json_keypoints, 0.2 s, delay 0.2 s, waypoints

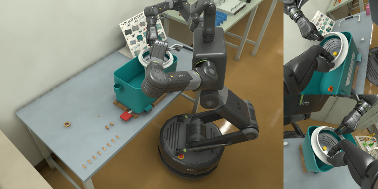R 352 -148 967, 0 0 -100, -23 97 0, 0, tips 15 39 124, 22 51 125, 7 52 124, -10 43 56, -22 42 51. L 303 21 963, 0 0 -100, -23 97 0, 0, tips 15 -40 124, 25 -52 126, 6 -52 124, -9 -41 58, -21 -41 53. Base. Camera 217 1160 1848, 12 -70 -71, -99 -16 0
{"right": {"points": [351.5, -147.5, 1086.8, 353.9, -157.5, 966.8, 349.3, -138.0, 966.7], "thumb": [15.1, 39.2, 124.4], "index": [21.8, 51.4, 125.0], "middle": [7.0, 52.4, 124.2], "ring": [-10.3, 42.6, 55.9], "little": [-22.0, 41.9, 50.7]}, "left": {"points": [302.4, 21.1, 1082.6, 300.5, 31.2, 962.6, 305.1, 11.8, 962.6], "thumb": [15.5, -39.6, 124.1], "index": [24.5, -52.4, 126.2], "middle": [5.6, -52.2, 124.5], "ring": [-9.4, -40.9, 57.8], "little": [-21.3, -40.5, 52.6]}, "base": [0.0, 0.0, 0.000]}

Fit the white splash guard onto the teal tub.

{"right": {"points": [351.1, -146.8, 1084.8, 353.9, -157.5, 964.9, 349.3, -137.7, 964.8], "thumb": [18.8, 56.6, 117.8], "index": [19.9, 38.6, 119.1], "middle": [5.0, 45.1, 120.9], "ring": [-10.6, 42.1, 55.8], "little": [-21.5, 41.9, 50.6]}, "left": {"points": [303.2, 21.4, 1082.8, 300.7, 31.2, 962.8, 305.2, 11.8, 962.8], "thumb": [17.6, -58.9, 116.6], "index": [20.5, -39.4, 121.2], "middle": [5.3, -46.0, 120.9], "ring": [-10.1, -43.5, 55.4], "little": [-21.3, -41.4, 50.7]}, "base": [-0.4, -0.8, 0.000]}
